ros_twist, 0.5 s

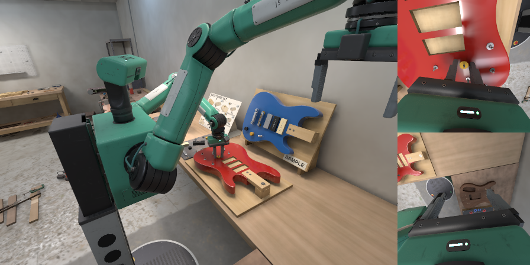R 387 -569 543, 0 0 -100, 0 -100 0, 110. L 505 38 81, 0 0 -100, -95 31 0, 29. Base. Camera -19 -737 655, 42 81 -41, 87 -49 -6

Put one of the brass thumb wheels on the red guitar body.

right_twist: {linear: {x: 0.000, y: 0.000, z: 0.000}, angular: {x: 0.00, y: 0.00, z: 0.00}}
right_gripper: {position: 0.110}
left_twist: {linear: {x: 0.000, y: -0.001, z: 0.000}, angular: {x: 0.00, y: 0.00, z: 0.01}}
left_gripper: {position: 0.000}
cmd_vel: {linear: {x: 0.000, y: 0.000}, angular: {z: 0.000}}
